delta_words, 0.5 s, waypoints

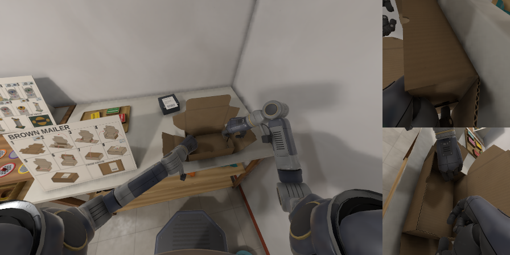R 207 527 376, 8 99 14, -98 6 17, 14, tips 17 27 106, 17 67 108, 7 43 74, -10 40 66, -21 39 59. L -26 604 391, -30 63 72, -92 0 -38, 0, tips 15 -36 106, 20 -50 105, 6 -48 65, -10 -42 56, -22 -42 51. Base. Camera 623, 0 77 64, 100 0 0

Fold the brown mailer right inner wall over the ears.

R right 31 up 40 away 2 tipnear 1 cw 16 tipleft 10 open 1t500499500i500500500m500500500r500501500l500500500 L left 3 down 9 away 2 ccw 1 tipleft 1t506478486i504518487m500502500r500500500l500500500 B500500500
